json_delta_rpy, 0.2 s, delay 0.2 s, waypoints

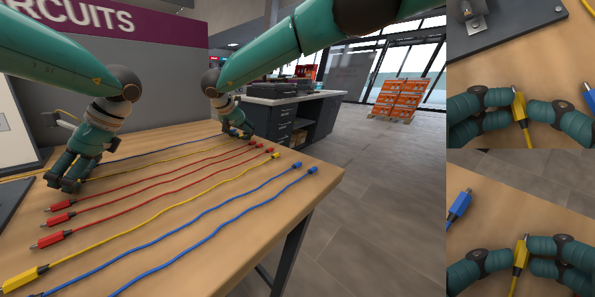R 637 -333 857, 24 -55 -80, -82 -55 14, 12, tips 0 -15 129, 12 13 130, -12 15 130. L 559 139 857, 1 58 -81, 97 -21 -14, 11, tips 0 14 129, 12 -13 130, -12 -16 130. Base. Head -26 26. Camera 190 -40 1062, 81 -39 -43, -44 -90 0

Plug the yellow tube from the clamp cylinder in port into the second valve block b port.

{"right": {"position": {"x": 1.4, "y": 0.5, "z": -2.9}, "rotation": {"roll": 0.1, "pitch": 0.0, "yaw": 0.0}, "grip": 0.01, "thumb": {"thumb_x": 0.0, "thumb_y": 4.5, "thumb_z": 0.2}, "index": {"index_x": 0.0, "index_y": -7.9, "index_z": 0.1}, "middle": {"middle_x": 0.0, "middle_y": -6.1, "middle_z": 0.6}}, "left": {"position": {"x": 0.8, "y": -0.6, "z": -3.1}, "rotation": {"roll": 0.0, "pitch": -0.1, "yaw": 0.0}, "grip": 0.00, "thumb": {"thumb_x": 0.0, "thumb_y": -3.6, "thumb_z": 0.1}, "index": {"index_x": 0.0, "index_y": 7.9, "index_z": 0.1}, "middle": {"middle_x": 0.0, "middle_y": 5.9, "middle_z": -0.4}}, "base": {"forward": -0.1, "left": 0.0, "turn_left": 0.0}, "head": {"pan": 0.1, "tilt": 0.0}}
